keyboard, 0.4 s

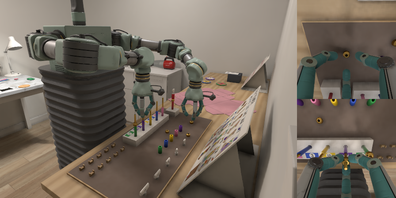R -25 350 749, -1 100 0, -89 -1 -46, 12, tips 0 -15 146, 11 7 146, -13 7 146. L 225 415 868, 0 100 0, -5 0 -100, 43, tips 0 29 147, 25 -15 146, -25 -15 146. Base. Camera 1274, 0 35 94, 100 0 0

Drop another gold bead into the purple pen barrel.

R> f15 x12
